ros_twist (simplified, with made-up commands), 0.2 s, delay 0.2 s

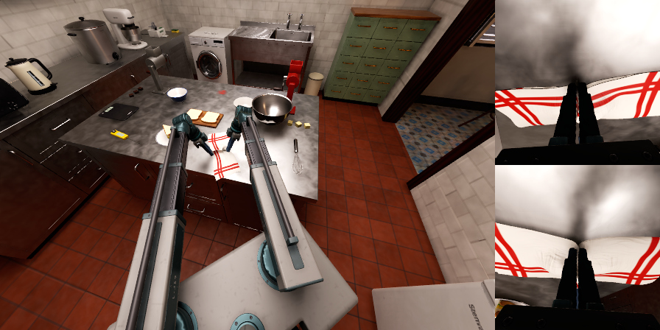R 653 -267 20, 10 37 -92, -97 26 0, 2. L 674 -172 19, -12 -35 -93, 95 -30 -1, 4. Camera 28 -39 696, 54 -31 -78, -49 -87 0

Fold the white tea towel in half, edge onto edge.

right_twist: {linear: {x: 0.006, y: 0.033, z: -0.001}, angular: {x: 0.01, y: 0.01, z: -0.73}}
right_gripper: {position: 0.001}
left_twist: {linear: {x: 0.067, y: -0.003, z: 0.000}, angular: {x: 0.00, y: 0.03, z: -0.68}}
left_gripper: {position: 0.005}
